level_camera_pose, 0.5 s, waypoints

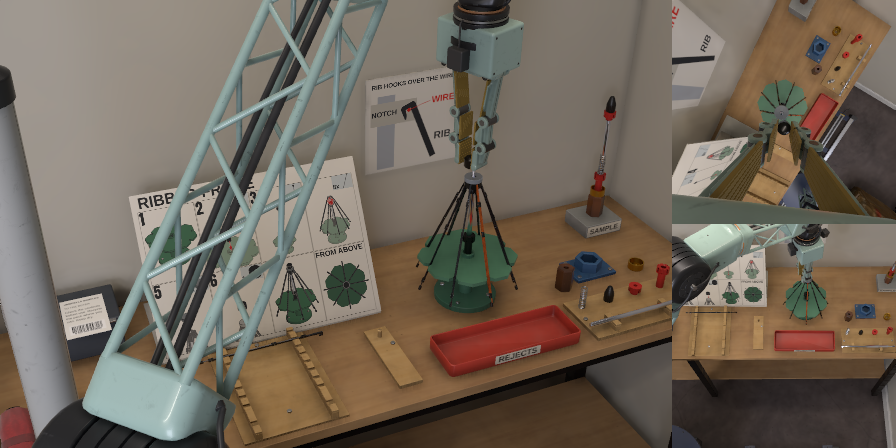R 227 713 1396, 0 100 1, 67 0 -74, 24. Camera 1036, -1 52 85, 100 1 0
R557678599500600501567500426024

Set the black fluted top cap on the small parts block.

R544687577500600500510500400000
